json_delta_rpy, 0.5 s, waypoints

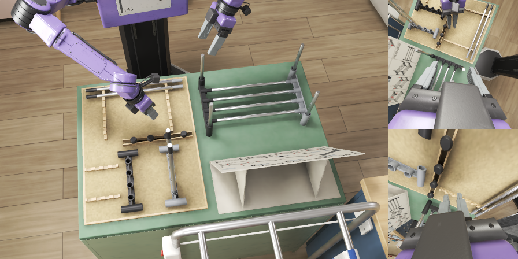R 519 -57 96, 5 33 -94, -84 -49 -22, 19. L 427 163 304, 21 -46 -86, -98 -12 -17, 74. Base. Camera 1274 -91 1357, -46 12 -88, 23 97 1

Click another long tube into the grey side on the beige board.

{"right": {"position": {"x": -142.9, "y": 46.4, "z": -28.6}, "rotation": {"roll": 7.0, "pitch": 19.6, "yaw": -32.5}}, "left": {"position": {"x": -0.3, "y": 0.0, "z": 0.2}}, "base": {"forward": 0.3, "left": 0.0, "turn_left": 0.0}}
